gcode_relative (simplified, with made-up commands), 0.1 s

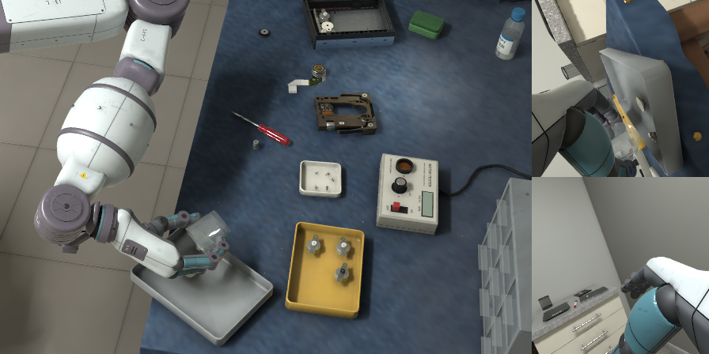R 638 -98 267, 13 87 -48, 93 5 35, 119, tips 21 -14 152, 30 130 154, 6 130 155. L 458 657 66, -31 91 -29, -95 -29 11, 45, tips 22 -23 153, 30 -89 155, 6 -88 154. Camera 1332 346 1296, -59 28 -76, 36 93 7

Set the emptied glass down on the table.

T1 G91 G1 X0.0 Y-0.1 Z0.0
T2 G91 G1 X-4.0 Y3.3 Z4.1 A-2.1 B-2.9 C1.5 S30.1
